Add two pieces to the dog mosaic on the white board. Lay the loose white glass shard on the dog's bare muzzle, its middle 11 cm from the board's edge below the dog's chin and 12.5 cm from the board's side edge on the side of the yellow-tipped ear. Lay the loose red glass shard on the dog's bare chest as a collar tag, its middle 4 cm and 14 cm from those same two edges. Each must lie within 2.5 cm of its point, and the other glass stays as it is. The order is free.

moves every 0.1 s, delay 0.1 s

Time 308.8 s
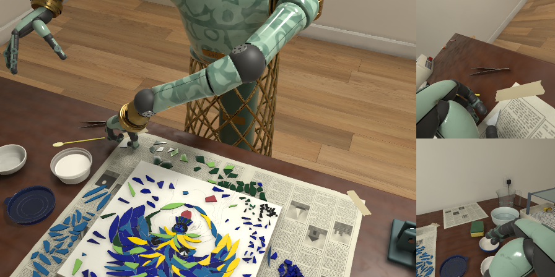C543 R414621435533567433409503458081t513490603i518589604m503590605e443550499 L451678431501600500588499453012t515478590i514444591m506463562e520612421

hold
hold
hold
hold
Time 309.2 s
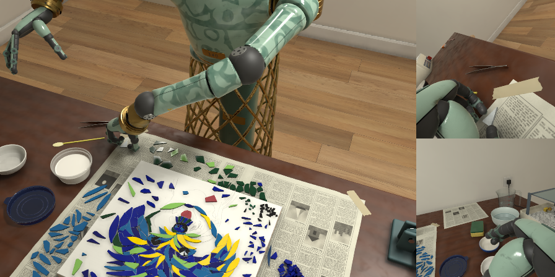C543 R414621435533567433409503458081t513490603i518589604m503590605e443550499 L451679431500600500588499453011t515478591i514444592m506463563e520613421

L502500501
Lt500496500i500505500
Lt500495500
Li501505500
Li501505500
Li501505500
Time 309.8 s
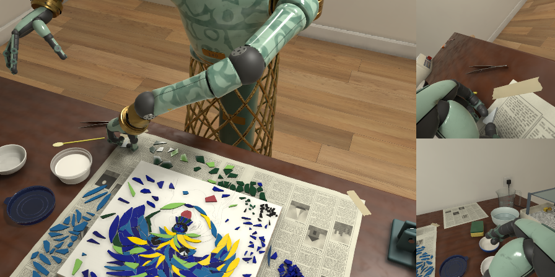C543 R414621435533566433409503458081t513490603i518589604m503590605e443550499 L451679431500600500588499453005t515473591i515449592m506463563e520613421

Li500503500
Lt500500499i500502499m500500499
Lt500498498i500503498m500500497
hold
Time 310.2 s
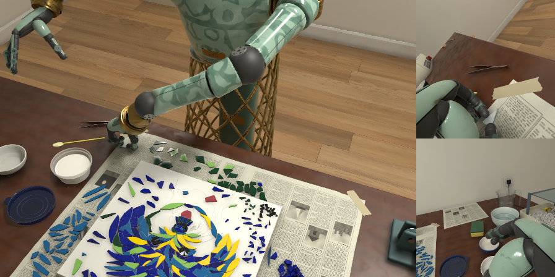C543 R414621435533566433409503458081t513490603i518589604m503590605e443550499 L451679431500600500588499453004t514474591i515451592m506463562e520613421

L501500501t501495498i501504498m500500497
Lm500500497
hold
Lm500500497
hold
L502500502
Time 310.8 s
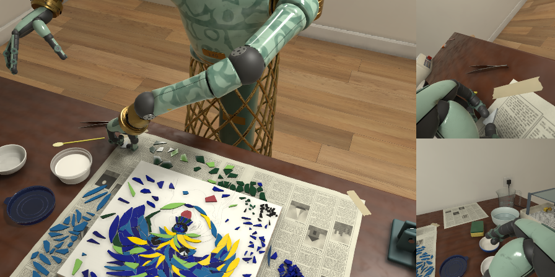C543 R414621435533567433409503458081t513490603i518589604m503590605e443550499 L451679431500600500588499453004t515474591i516451592m506463557e520613421

Lm500500498e496495502
Le493490503
Le492490504
Le493493504
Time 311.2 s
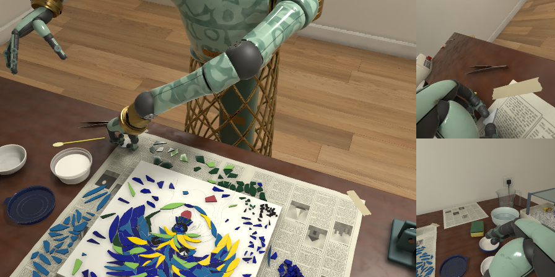C543 R414621435533566433409503458081t513490603i518589604m503590605e443550499 L451679431500600500588499453004t515474591i516451592m506463555e519610422

L502499501e494493504
L502494500e497492502
L502488500499499501500e500488499
Re497502500 L503481499497493505500e504475496
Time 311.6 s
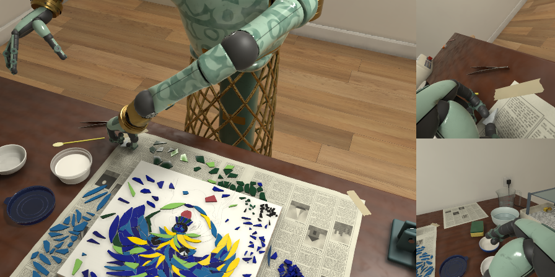C543 R414621435533567433409503458081t513490603i518589604m503590605e443549499 L451678431500600499588500453004t515474591i516451592m506463555e517606422

L505476497495488508500
L510478493495486508500
L513483489495485508500
L514489486496484508500
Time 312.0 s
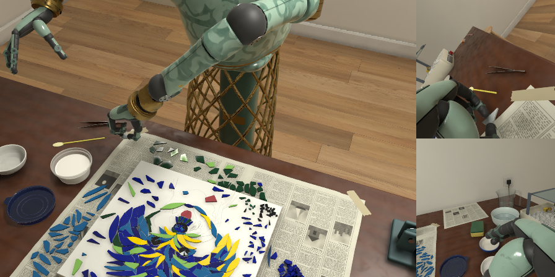C543 R414621435533566433409503458081t513490603i518589604m503590605e443550500 L453669428490599492595507470004t515474591i516451592m506463555e519592421

L514493484497484508500
L515495483498484508500
L515496484499483508500
L515498484499483508500
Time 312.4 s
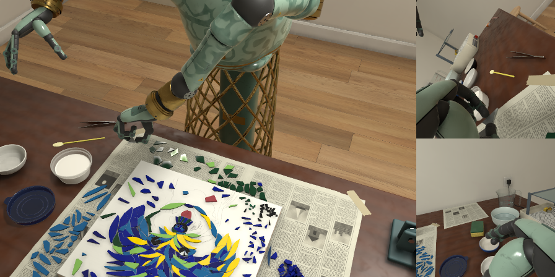C543 R414621435533566433409503458081t513490603i518589604m503590605e443550499 L459666420481597485598518493004t515474591i516451592m506463555e521583422

L514498484499484508500
L514498485501484507500
L514499485502483507500
L514499485502483506500
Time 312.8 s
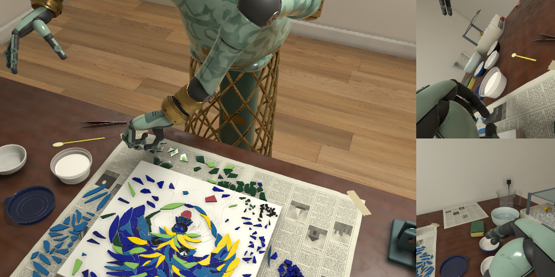C543 R414621435533566433409503458081t513490603i518589604m503590605e443550499 L464665413475595480594529518004t515474591i516451592m506463555e524582421

L514499485502483506500
L513500486503483506500
L513500486503483506500
L513500486504483505500
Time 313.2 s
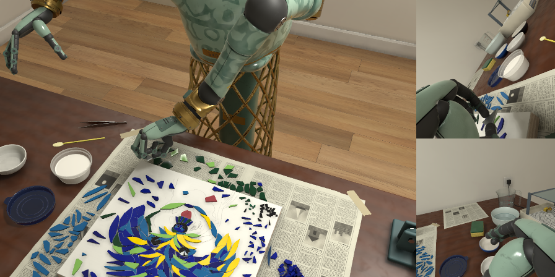C543 R414621435533566433409503458081t513490603i518589604m503590605e443550500 L470664406472593477583536543004t515474591i516451592m506463555e527584419

L514500486505483504500
L513500486505483504500
L513500485505483504500
L513500485505483503500
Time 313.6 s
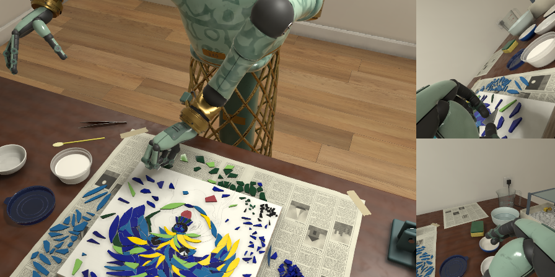C543 R414621435533566433409503458081t513490603i518589604m503590605e443550500 L475665399472593476566537565004t515474591i516451592m506463555e529585417

L513500485506483503500
L514500486506483502500
L514500486507483502500
L513500485507483501500
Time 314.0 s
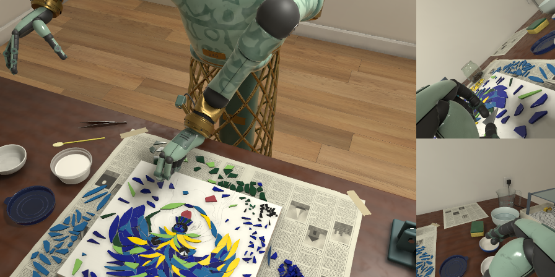C543 R414621435533566433409503458081t513490603i518589604m503590605e443550500 L481665393474594478546532583004t515474591i516451592m506463555e531585416

L513500484507483500500
L514501485507483499500
L514501485507483498500
L514501484507484498500
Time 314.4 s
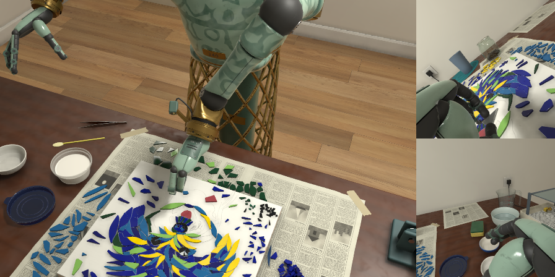C543 R414621435533567433409503458081t513490603i518589604m503590605e443550500 L486665386480596483522522595004t515474591i516451592m506463555e533583416

L515502483507484497500
L516502483507484496500
L515502483507484495500
L516504482507484494500
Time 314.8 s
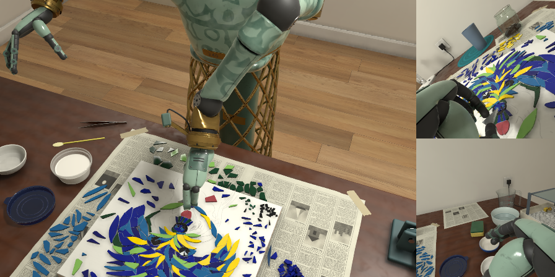C543 R414621435533566433409503458081t513490603i518589604m503590605e443550500 L492666378488599490499510599004t515474591i516451592m506463555e531582417

L515505483507485494500
L514507485506487494500
L512507489505490495500
L508505495503494497500
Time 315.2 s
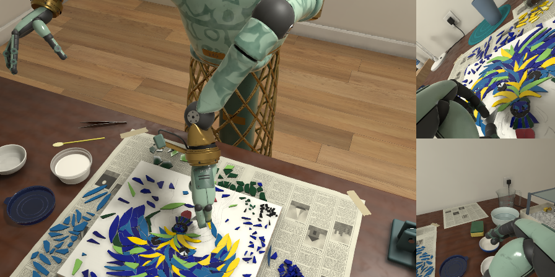C543 R414621435533567433409503458081t513490603i518589604m503590605e443550500 L498669371498600498479501598004t515474591i516451592m506463555e530586416

hold
hold
hold
hold
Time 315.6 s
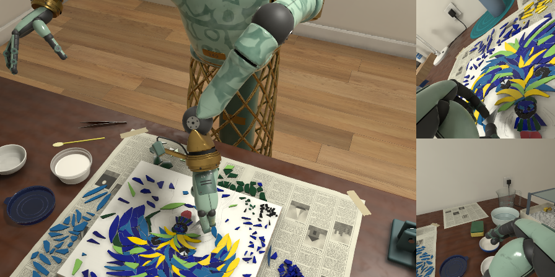C543 R414621435533566433409503458081t513490603i518589604m503590605e443550500 L499670370500600500476500597004t515474591i516451592m506463555e529588416

L501501501500501500500
L502505499500504500500
L503510498500507500500
L503510499
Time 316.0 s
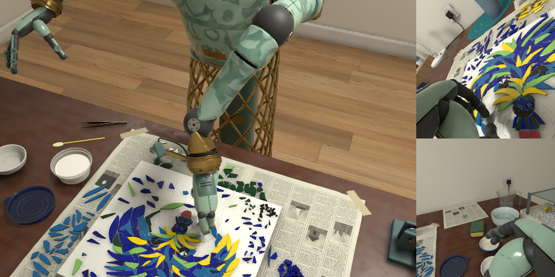C543 R414621435533566433409503458081t513490603i518589604m503590605e443550500 L499671369500600500480500598004t515474591i516451592m506463555e530589415

L503508501
L502506501
L501504501
hold
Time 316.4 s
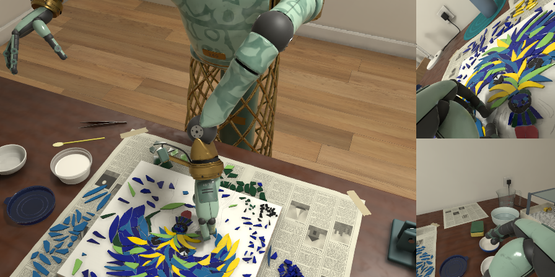C543 R414621435533567433409503458081t513490603i518589604m503590605e443550500 L500675369500600500482500598004t515474591i516451592m506463555e530592415

hold
hold
Lt501498499i500502499
Lt500499500i500501500
Lt500502500i500498500
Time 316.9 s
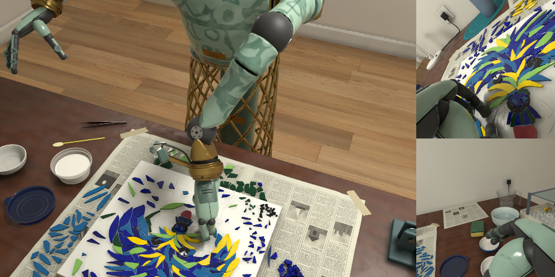C543 R414621435533566433409503458081t513490603i518589604m503590605e443550500 L500675369500600500482500598004t515474591i516451592m506463555e529592415

Lt500503500i500497500
hold
Lt499500500i500497500m500500503
L502496501t500499500m500500505
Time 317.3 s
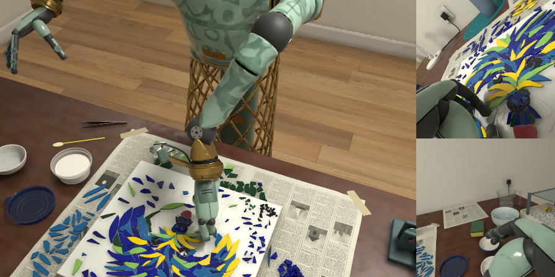C543 R414621435533567433409503458081t513490603i518589604m503590605e443550500 L500675369500600500482500598008t515476591i515449592m506463555e529592415

L502491502t500498500i499498500m500500505
L502484503498501501500t499507500i498491500m500500505
L503476504494500503500t499511500i498487500
L506471508490500505500
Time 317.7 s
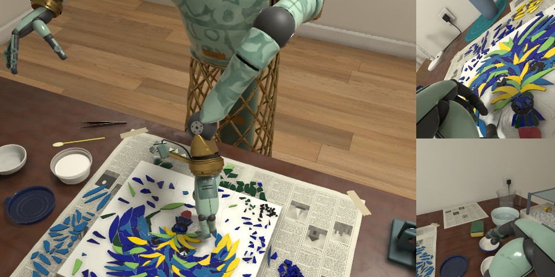C543 R414621435533567433409503458081t513490603i518589604m503590605e443550500 L500671369500600499483501599009t514476591i515445592m506463560e530588415

L509470513487500507500
L511472517486500508500
L512476520486500508500
L511480520488500507500
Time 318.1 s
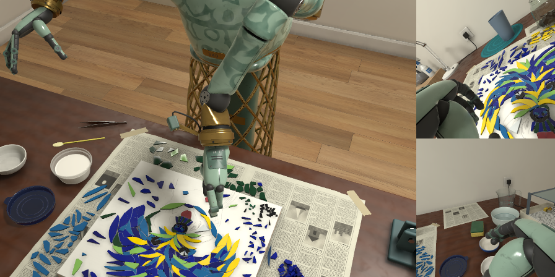C543 R414621435533566433409503458081t513490603i518589604m503590605e443550500 L502658374490598481482517597025t514486591i513434592m506463562e533575419

L510485517491500506500
L507491512495500504500
L504497506
L502500502
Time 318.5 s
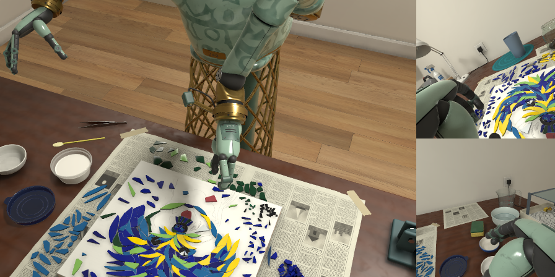C543 R414621435533566433409503458081t513490603i518589604m503590605e443550500 L506651380481593467481529594025t514486591i513434592m506463562e536570421

hold
hold
hold
hold
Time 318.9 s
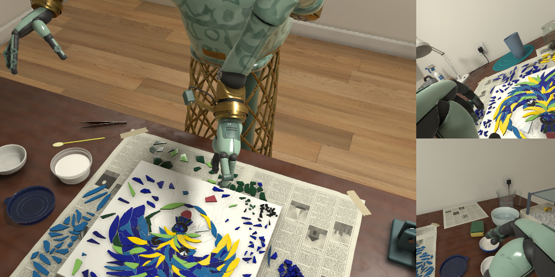C543 R414621435533567433409503458081t513490603i518589604m503590605e443550500 L506651380481593468480529594025t514486591i513434592m506463562e537570421

hold
hold
hold
hold
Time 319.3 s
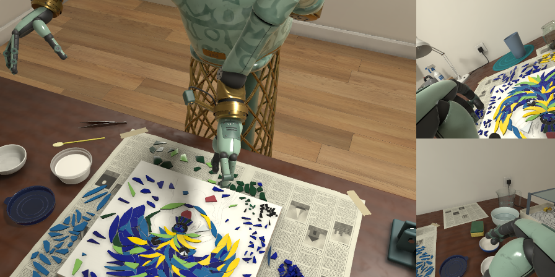C543 R414621435533566433409503458081t513490603i518589604m503590605e443550500 L506651381481593468480529594025t514486591i513434592m506463562e537570421

done
